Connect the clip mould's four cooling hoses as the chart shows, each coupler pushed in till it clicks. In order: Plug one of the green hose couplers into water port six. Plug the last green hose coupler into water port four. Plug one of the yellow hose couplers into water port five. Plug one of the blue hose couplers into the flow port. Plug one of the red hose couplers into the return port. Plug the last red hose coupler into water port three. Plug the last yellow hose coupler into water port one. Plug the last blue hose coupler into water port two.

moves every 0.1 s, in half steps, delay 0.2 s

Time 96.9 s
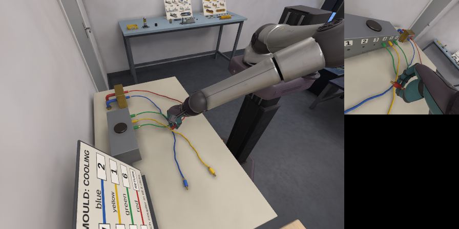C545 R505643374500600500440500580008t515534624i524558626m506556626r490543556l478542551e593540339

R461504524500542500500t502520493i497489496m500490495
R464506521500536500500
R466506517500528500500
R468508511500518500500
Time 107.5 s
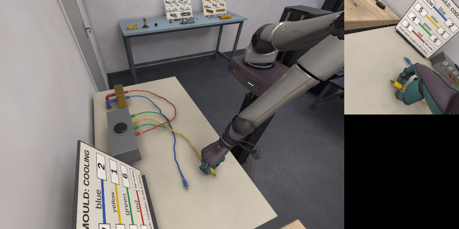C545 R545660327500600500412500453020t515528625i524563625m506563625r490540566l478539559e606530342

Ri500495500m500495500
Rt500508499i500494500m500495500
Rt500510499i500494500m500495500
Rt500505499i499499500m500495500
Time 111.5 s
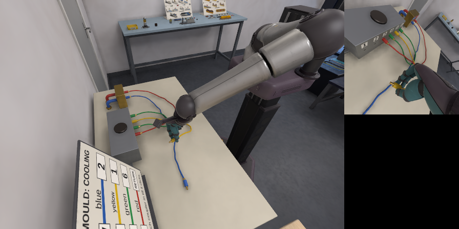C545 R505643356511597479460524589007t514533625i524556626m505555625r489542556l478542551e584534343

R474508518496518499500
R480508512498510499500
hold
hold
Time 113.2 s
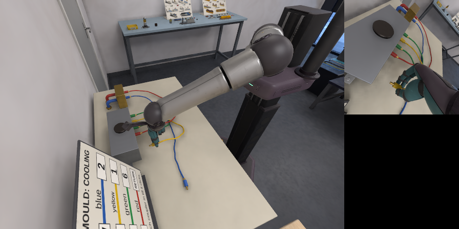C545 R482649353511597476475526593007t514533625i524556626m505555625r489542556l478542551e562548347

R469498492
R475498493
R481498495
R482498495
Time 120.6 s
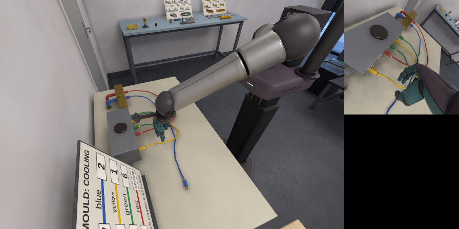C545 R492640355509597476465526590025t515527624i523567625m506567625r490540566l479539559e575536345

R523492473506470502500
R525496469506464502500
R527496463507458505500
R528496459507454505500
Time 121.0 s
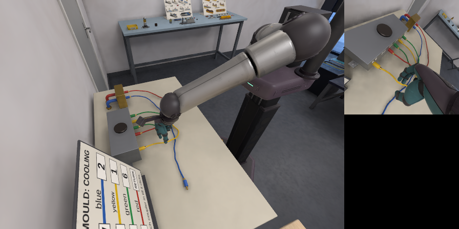C545 R495639351511597479455524586025t515527624i523567625m506567625r490540566l479539559e580534344

R527498457506452507500
R527498457506450507500
R527498457504450506500
R526498459506450507500
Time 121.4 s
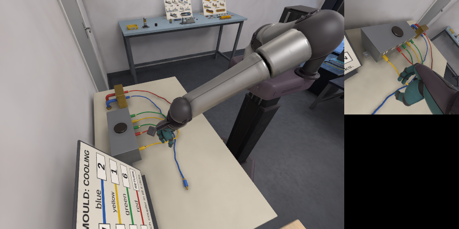C545 R499639344513598485435519574025t515527624i523567625m506567625r490540566l479539559e586533343

R526500461504450506500
R526500459503450508500
R528502461503450508500
R528502461503450508500
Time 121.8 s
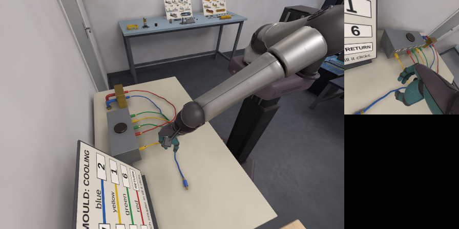C545 R503639338513599492417515554025t515527624i523567625m506567625r490540566l479539559e591530343

R528504461503452508500
R526504461503452510500
R526504461501450509500
R528506461501450509500
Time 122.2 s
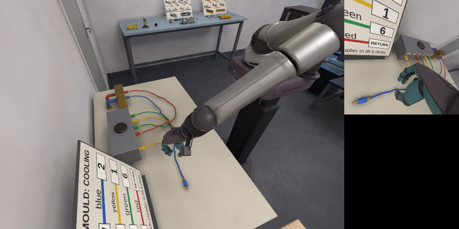C545 R507640332510599497405511531025t515527624i523567625m506567625r490540566l479539559e595528343

R525506462501450509500
R525510462499450508500
R524512464499452508500
R523514468497456507500
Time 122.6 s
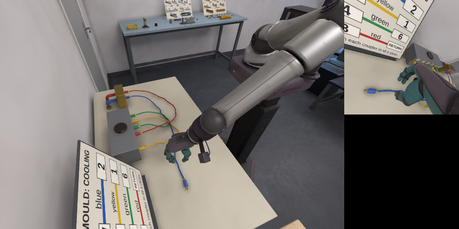C545 R510641326506600500400506505025t515527624i523567625m506567625r490540566l479539559e596526344

R521518472497462507500
R519520477498466506500
R516524480499474504500
R511526487499482504500
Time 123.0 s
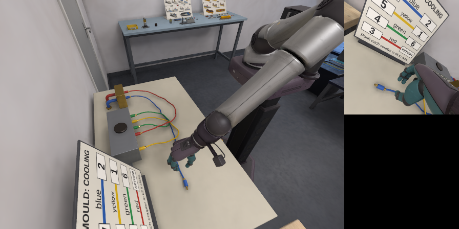C545 R514644320502600500402502481025t515527624i523567625m506567625r490540566l479539559e594524346

R507522494
hold
hold
hold
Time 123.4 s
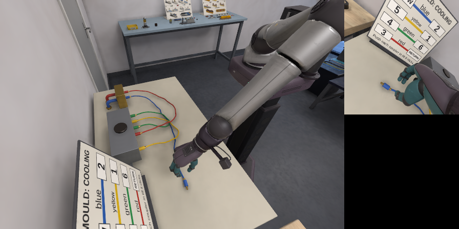C545 R515647318500600500404500472025t515527624i523567625m506567625r490540566l479539559e592526345

hold
R504512495
R506526490500502500500
R508540486500506500500
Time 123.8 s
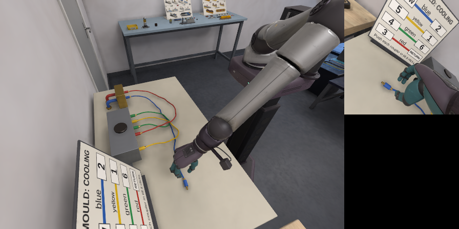C545 R515648318500600500404500472025t515527624i523567625m506567625r490540566l479539559e592526345

R508548486500508500500
R506548490
R504546495
R503538499
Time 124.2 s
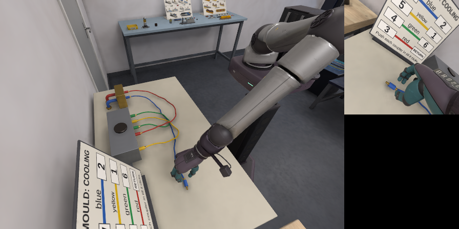C545 R516655315500600500403500475025t515527624i523567625m506567625r490540566l479539559e594534341

R501530503
hold
R501508503
hold
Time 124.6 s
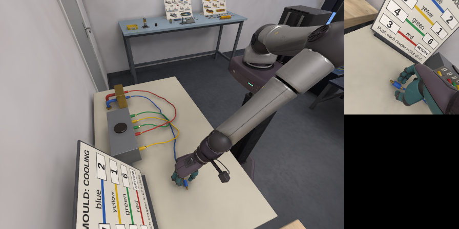C545 R516660315500600500403500475025t515526624i523567625m506567625r490540566l479539559e594539340

Rt500504500i500499500m500498500
Rt501510498i500496499m500495498r500500498l500500498
Rt502516496i499493498m500493497r500500497
Rt502516495i499493498m500493497r500500497l501500497
Rt501513496i499493499m499494499r500500497
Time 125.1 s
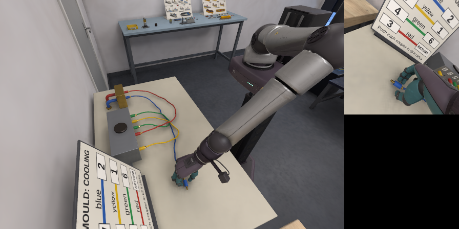C545 R516661315500600500403500475017t515532623i523564625m506563624r490540565l479539558e594539340

R503496503i499492498m499495499r500500497l501501498
R502484505t501511496i499491498m500494498r500500497l500500498
R501468509t501513496m500493498r500500497l500500498
R495446519500504500500i499491498l500500498
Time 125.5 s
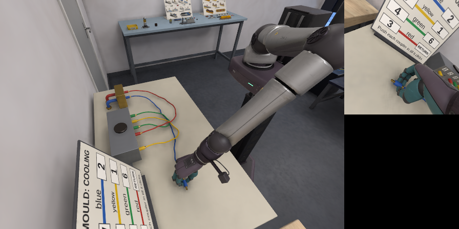C545 R516661315500600500403500475008t516537622i523562624m506560623r490540561l479540555e594539340

R490434532500510500500t502514495i499491497m499493497r500501497l500501498
R485432546501520498500t502515495i499490497m500492497l500501498
R483440556501532498500m500492497
R482452564501542496500
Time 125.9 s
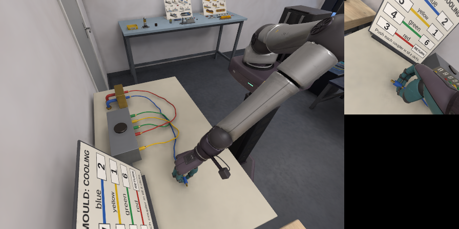C545 R515653317500600500403500478008t516537623i523561625m506559624r490541558l478540552e595531342

R481462568501548496500t501516494i499489497m499491497r500501499l500501499
R481472568500552496500
R479478565500552496500
R481482566500554496500t502518494m500491496r499502499
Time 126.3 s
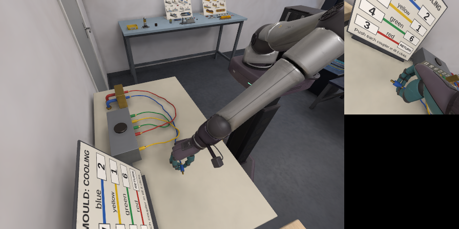C545 R513646327502600500400502499007t515537623i524561625m506559625r490541556l478541551e599529343

R482486564501554496500
R482488564501554496500
R482490564500552496500t502519493i498489497m499490496
R482492564499552497500
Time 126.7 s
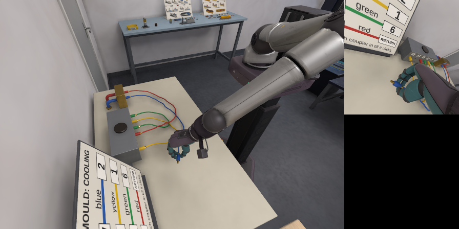C545 R510644336504600499404504527007t515537624i524560625m507558625r490543556l478542551e600532341

R482494564499552497500
R483496562499552497500i498488496m499489495
R483496562499552497500
R483498562497552497500
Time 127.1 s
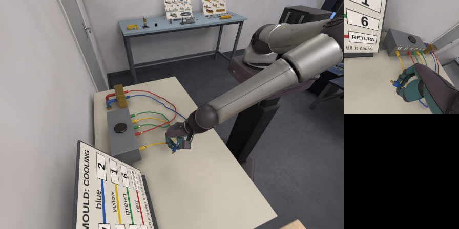C545 R507642346505600497415506553007t515537624i524560626m507558625r489543556l478542551e599535340

R481498561497554497500
R481500561497554497500
R481502561497552497500
R481502561497550497500
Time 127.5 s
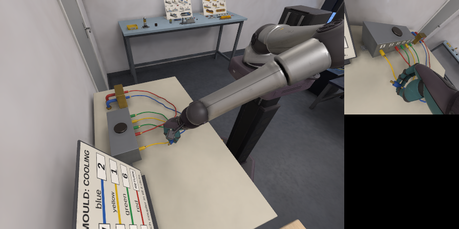C545 R504642354506600494433508574007t515537624i525559626m506558625r489543556l478542551e593538340

R482504557497548497500
R483504551497544497500
R482506547499538497500e461522502
R479508537498528499500e463522503
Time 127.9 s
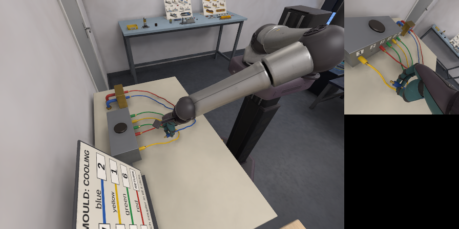C545 R501643363505599491456511589007t515537624i525559626m506558625r489543556l478542551e586541340

R476508529498518499500e467522502
R482508519500510500500e475514503
Re487510501
R498500506500502500500
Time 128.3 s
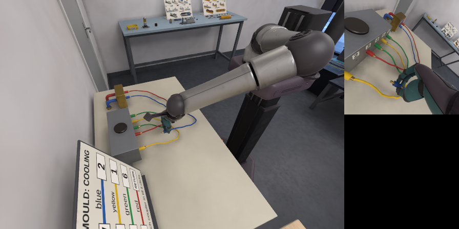C545 R497644368505599489470512595007t515537624i525559626m506558625r489543556l478542551e581544341

hold
R501498503
hold
R497500501
R488500498
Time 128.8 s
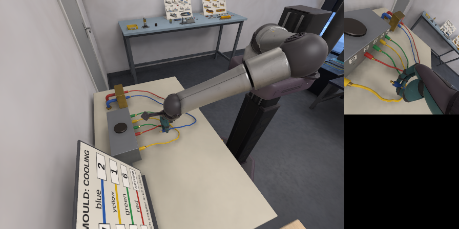C545 R496645369505599489471511595007t515537624i525559626m506558625r489543556l478542551e580544341

R473502492
R456508485500502500500
R444514479
R435518475499502497500
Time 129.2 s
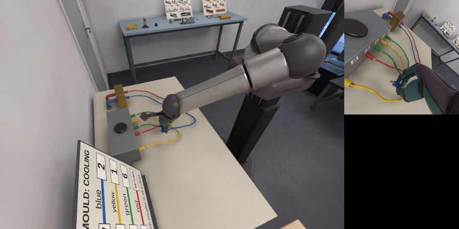C545 R494645368505599489471512595007t515537624i525559626m506558625r489543556l478542551e578545341

R429520473
R431518474
R435514475
R444508479
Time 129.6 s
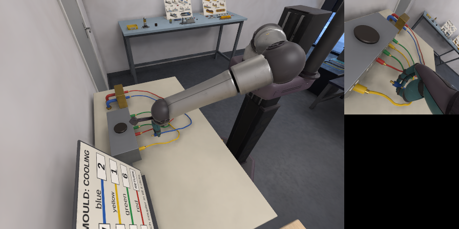C545 R484648364506599489472512595007t515536624i525559626m506558625r489543556l478542551e568551344

R453502484
R462500488
R469498490
R477498493
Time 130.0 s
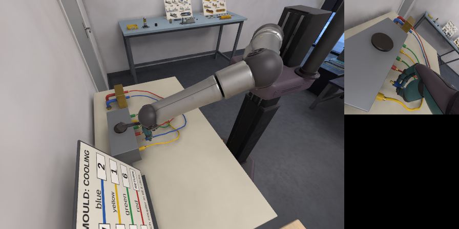C545 R475650360506599489472512595007t515536624i525559626m506558625r489543556l478542551e562556347

R481498495
R484498496
R486498497499500502500
hold
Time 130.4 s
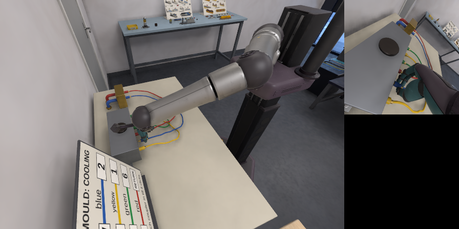C545 R471650359506599489472512595007t515536624i525559626m506558625r489543556l478542551e559557348

hold
hold
hold
R491496495
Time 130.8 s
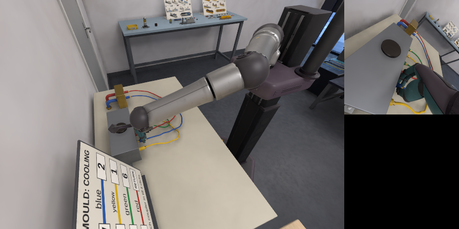C545 R470650359505599489473512595007t515536624i525559626m506558625r489543556l478542551e558558349

R484496492499500502500
R479496488500500504500
R477496487
R478496485
R476494484498498506500
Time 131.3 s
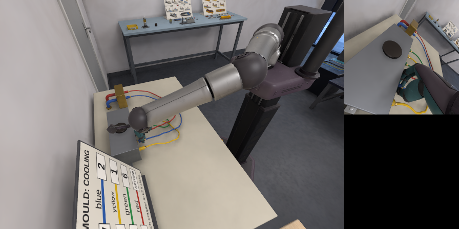C545 R469650358505599490473511596007t514537624i525559626m506558625r489543556l478542551e556559350

hold
R482494487
R495498496497498501500e503506497
R504498501496498499500
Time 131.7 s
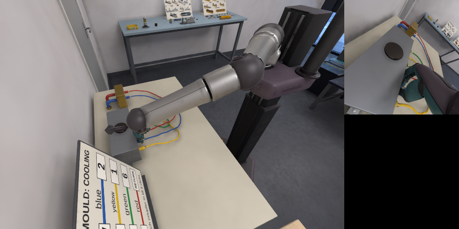C545 R467649357504599490473511596007t512537623i525559626m506559625r489543556l478542551e555560350

R510500506497498497500
R514500509
R514500509499498497500
hold
